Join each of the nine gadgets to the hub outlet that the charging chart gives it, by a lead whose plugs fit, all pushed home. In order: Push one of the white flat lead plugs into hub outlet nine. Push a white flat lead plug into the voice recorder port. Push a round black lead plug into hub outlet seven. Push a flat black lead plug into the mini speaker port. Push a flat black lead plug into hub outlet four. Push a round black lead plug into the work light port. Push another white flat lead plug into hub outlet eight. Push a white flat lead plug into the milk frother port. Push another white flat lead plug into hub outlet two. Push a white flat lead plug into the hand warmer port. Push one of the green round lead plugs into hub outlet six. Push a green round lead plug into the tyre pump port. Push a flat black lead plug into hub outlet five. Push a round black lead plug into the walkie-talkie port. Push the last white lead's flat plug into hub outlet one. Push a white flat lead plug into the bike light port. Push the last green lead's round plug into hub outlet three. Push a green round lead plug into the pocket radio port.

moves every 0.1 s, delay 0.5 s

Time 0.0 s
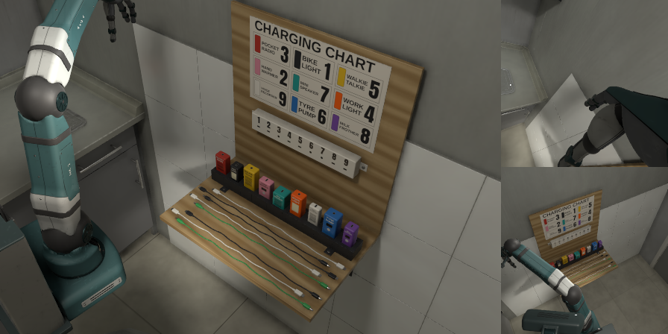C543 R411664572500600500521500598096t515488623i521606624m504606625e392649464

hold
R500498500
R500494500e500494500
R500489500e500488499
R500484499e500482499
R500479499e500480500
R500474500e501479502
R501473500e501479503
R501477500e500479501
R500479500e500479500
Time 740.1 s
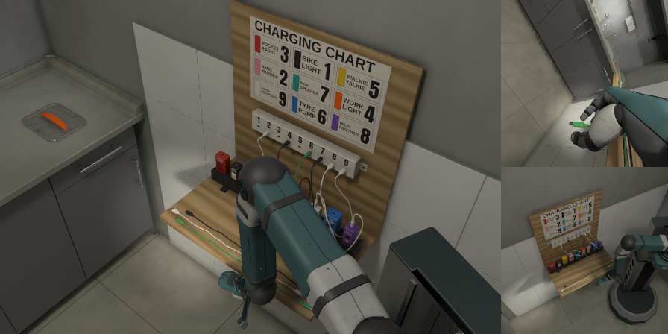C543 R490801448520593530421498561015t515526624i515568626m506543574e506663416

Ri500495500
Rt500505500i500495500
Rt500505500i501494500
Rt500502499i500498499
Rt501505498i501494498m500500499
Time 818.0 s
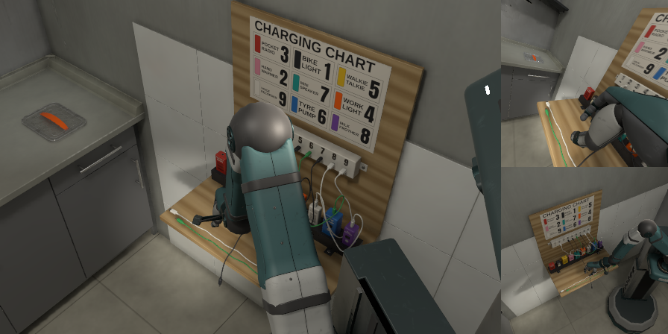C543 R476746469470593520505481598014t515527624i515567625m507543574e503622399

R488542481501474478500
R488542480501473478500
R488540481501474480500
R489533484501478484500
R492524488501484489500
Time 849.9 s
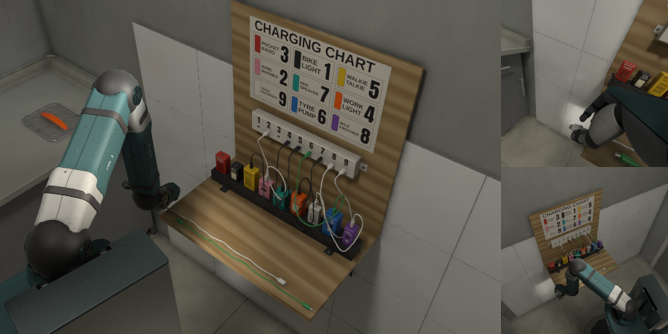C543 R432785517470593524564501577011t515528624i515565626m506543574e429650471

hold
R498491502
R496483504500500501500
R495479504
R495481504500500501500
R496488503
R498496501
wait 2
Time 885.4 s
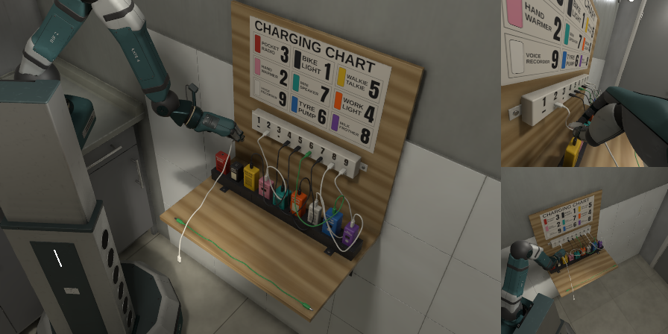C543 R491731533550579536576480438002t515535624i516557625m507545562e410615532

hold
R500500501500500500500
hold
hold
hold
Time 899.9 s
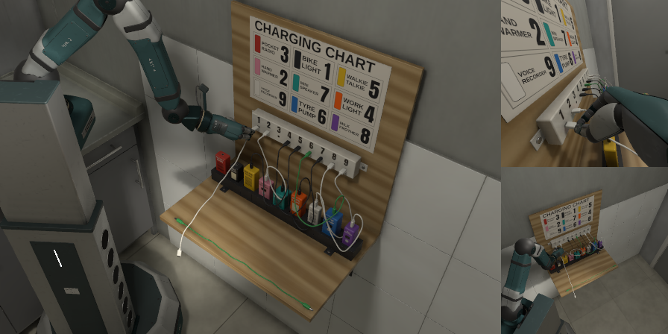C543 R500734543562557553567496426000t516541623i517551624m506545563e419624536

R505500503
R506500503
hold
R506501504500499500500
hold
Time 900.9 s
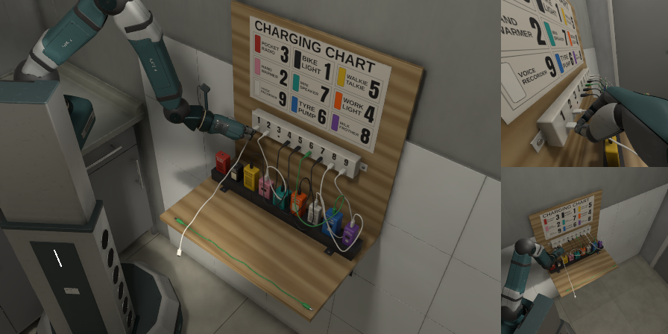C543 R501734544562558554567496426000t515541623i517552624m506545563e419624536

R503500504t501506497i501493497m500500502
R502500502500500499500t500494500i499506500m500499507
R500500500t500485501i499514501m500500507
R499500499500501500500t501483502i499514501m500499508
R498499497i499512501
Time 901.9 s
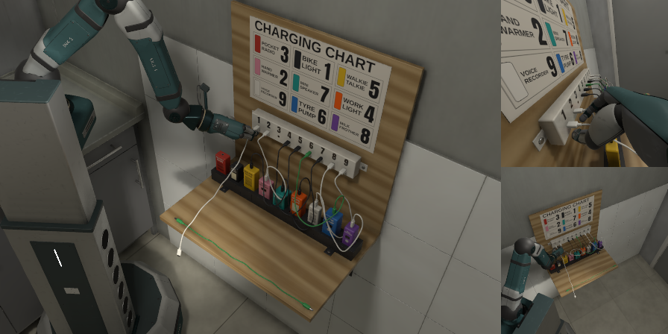C543 R501733544562557553567496426012t515528624i516566625m507544572e419624536

R491464497488494506500
R496463502486492507500
R500468505487492507500
R502481504492495504500
hold
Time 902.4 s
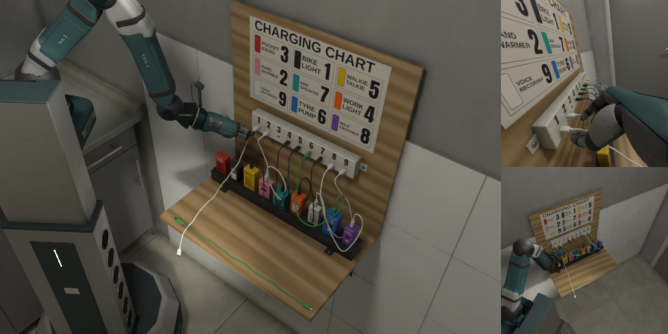C543 R496729540562560551566494425015t515526624i515568626m507543574e415620535

hold
R500500501500500500500
R500500501
B498500502
B494500506
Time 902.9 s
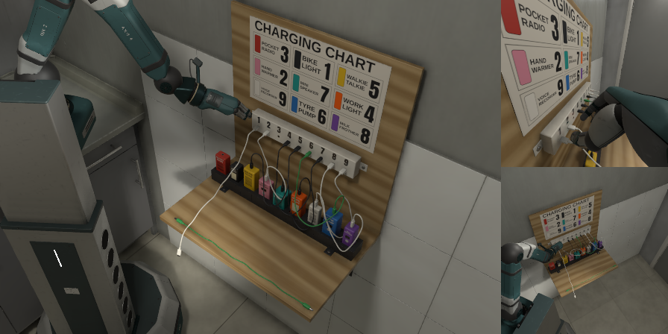C543 R494714540550574544575487435015t515526624i515568626m507543574e397607536

B489500511
B484500515
B479500518
B475499522
R500500500 B471499527
B467499530
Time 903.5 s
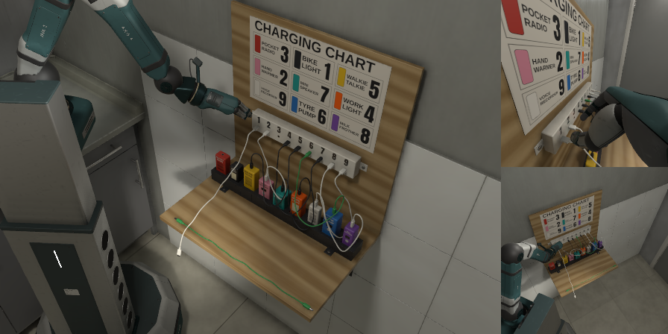C543 R494714541550574545576487436015t515526624i515568626m507543574e397607535

B462499532
R500500500 B458499537
B454498541
B451498545
B447498547
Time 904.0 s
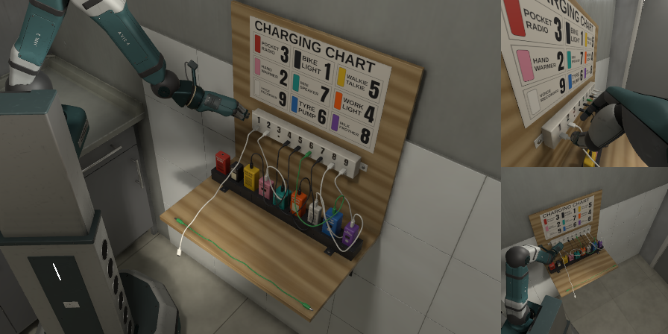C543 R492714539546574549581487443015t515526624i515568626m507543574e395607526

B444497549
R500500500 B440497553
B437497554
B435497557
B433496560
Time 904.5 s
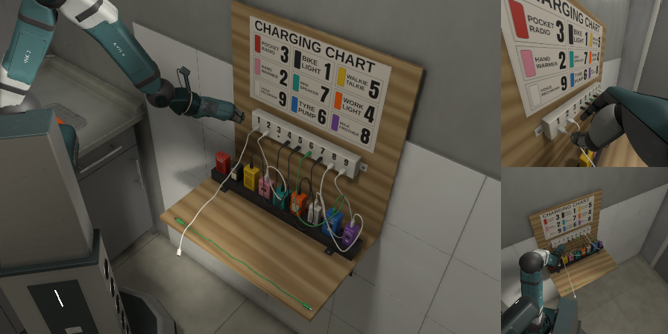C543 R488714535538574555589487455015t515526624i515568626m507543574e395607509

B431496562
R500500501 B429496563
B428495563
B426495566
B425495565
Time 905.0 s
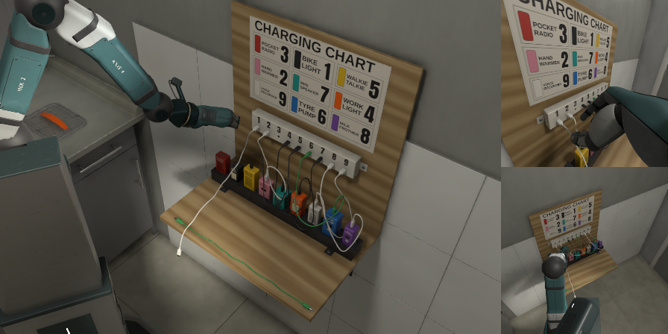C543 R484714528526574562596487474015t515526624i515568626m507543574e398607484

B424495566
B423495566
B423495567
B423495567
B424495567
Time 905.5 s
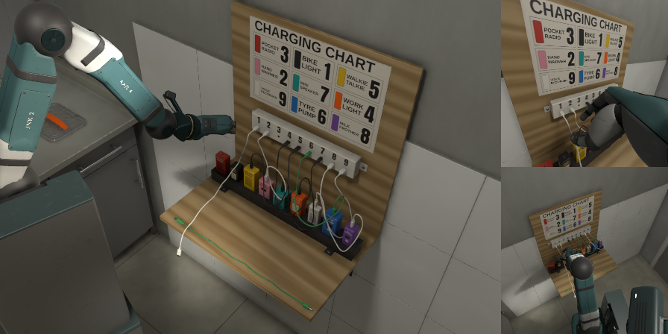C543 R481714520511574566599487498015t515526624i515568626m507543574e407607457

B425495566
B426495566
B427495564
B428495563
B430495560
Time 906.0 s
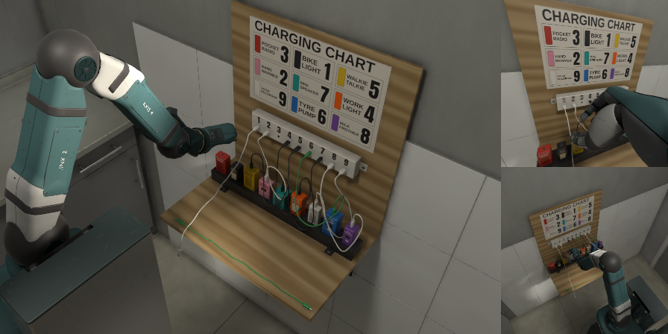C543 R480714510494574567596487523015t515526624i515568626m507543574e425607431

B432496559
B434496556
B437496555
B440496552
B443497548
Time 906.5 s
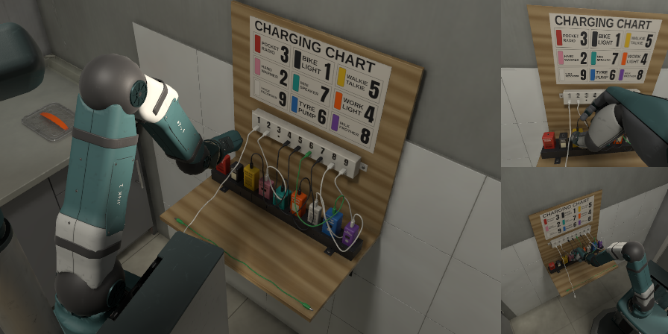C543 R481714502478574563588487546015t515526624i515568626m507543574e447607411

B446497545
B449497543
R500500500 B453498539
B457498534
B461498531
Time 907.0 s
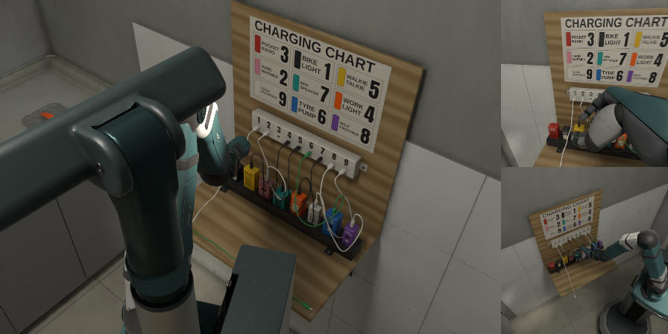C543 R484714494465574557576487564015t515526624i515568626m507543574e470607398

B465499527
B469499522
B473499520
B478499516
R500500501 B483500511
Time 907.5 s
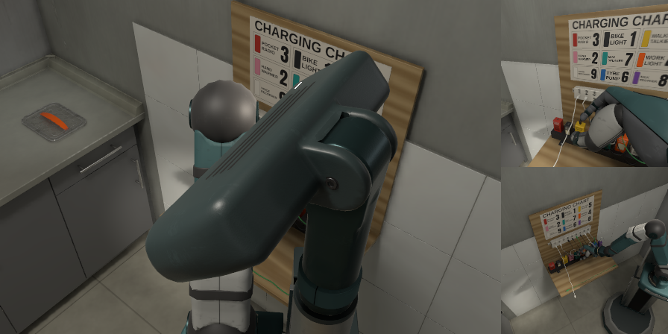C543 R487714489456574550565487575015t515526624i515568626m507543574e490607392

B487500508
B491500507
hold
hold
hold
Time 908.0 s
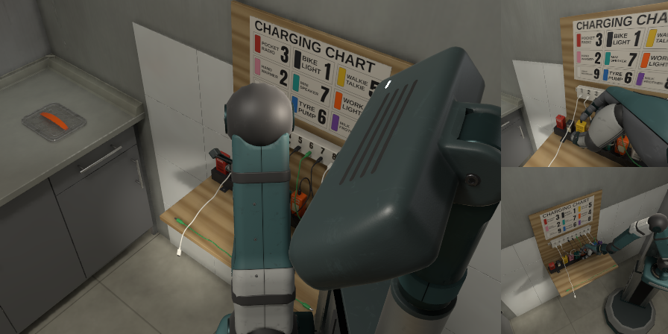C543 R490714487452574546558487581015t515526624i515568626m507543574e502607390

hold
hold
hold
hold
hold
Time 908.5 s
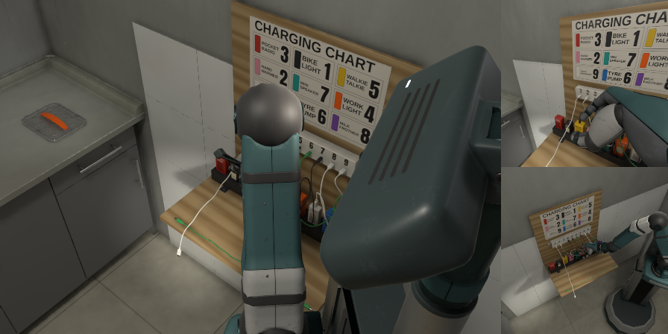C543 R491714487451574546557487581015t515526624i515568626m507543574e505607390

hold
R493508499499496496500
R485517499498492491500
R476526499498487486500
R470533498497483483500
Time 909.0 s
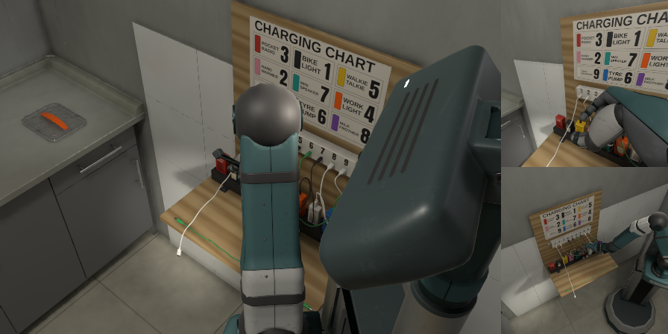C543 R491714487451574546557487581015t515526624i515568626m507543574e505607390

R467537496497480481500
R466538496498479481500
R465538496498479482500
R465538496499479482500
R465538496499479482500
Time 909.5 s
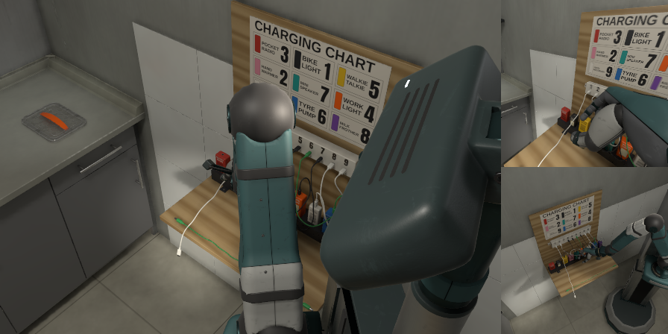C543 R484723486457582537542482589015t515526624i515568626m507543574e503610395

R465538495499478483500
R465538495500478483500
R465538495501477483500
R465538494501477483500
R464538494501477484500
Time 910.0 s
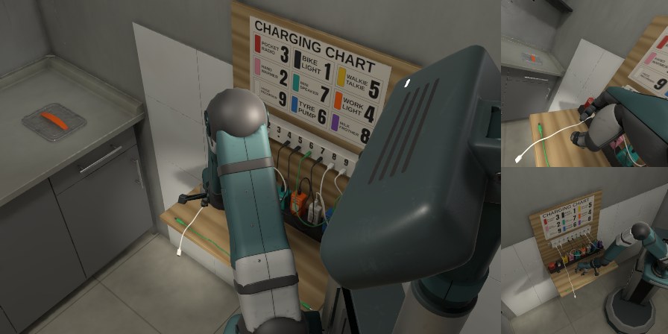C543 R467744484477595521498478598015t515526624i515568626m507543574e494620407

R465538494501477484500
R466537494502477485500
R472531494502481488500
R480522495501487492500
R489511497501493496500
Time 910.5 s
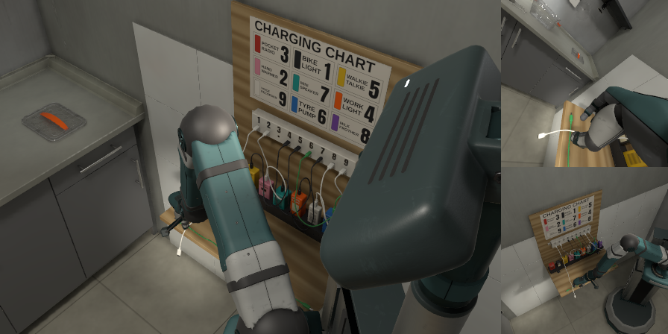C543 R450765481502599516452486587015t515526624i515568626m507543574e481634416

R495503499
hold
hold
R501506499501499500500
R503513499503498499500
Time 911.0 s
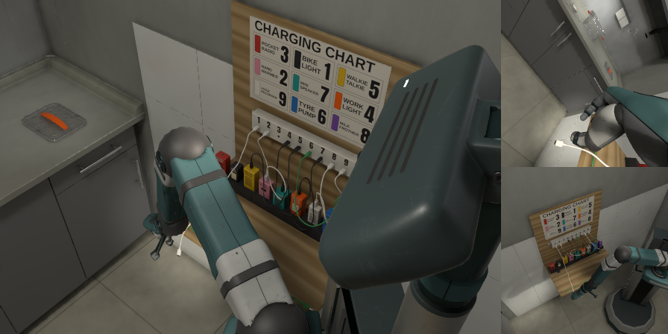C543 R437781479517596522425499566015t515526624i515568626m507543574e470649420

R505522498505497499500
R506528497507496499500
R507530498508496499500
R507529499507496499500
R508523503505497498500
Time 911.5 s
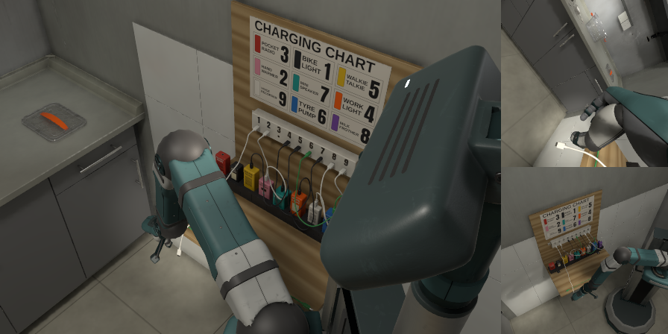C543 R437783479518596524423498564015t515526624i515568626m507543574e469650420

R509515508504499498500
R510509511
R510505512501501498500
R509503508
R508502502501500499500
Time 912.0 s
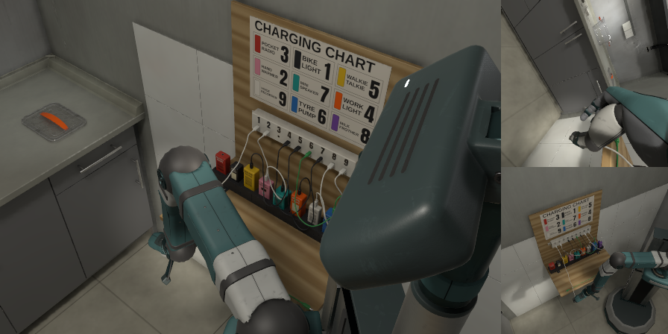C543 R440797479518592536419493558015t515526624i515568626m507543574e468663424

R507501498
R505500498
R503500499500500500500
hold
hold
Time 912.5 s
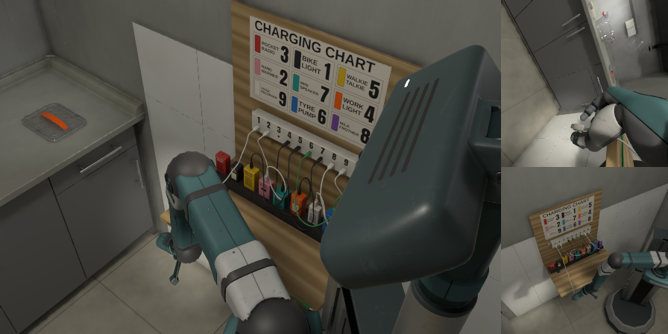C543 R445801483521590539419494559015t515526624i515568626m507543574e470669426

hold
hold
hold
hold
R499499502497503502500
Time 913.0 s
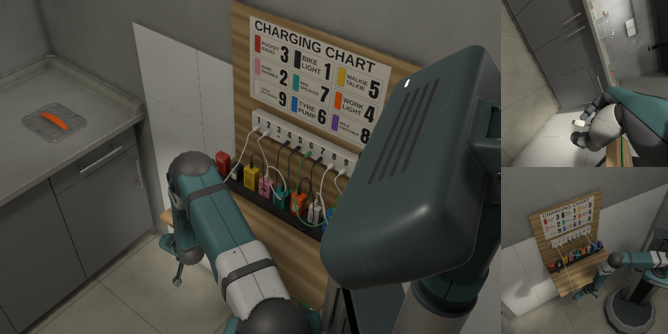C543 R447801483521589539419493559015t515526624i515568626m507543574e471669427

R498497505493506503500
R498496506492507504500
R498496506493507504500
R498498503
R499499501498502501500
hold
R500500500500500500500
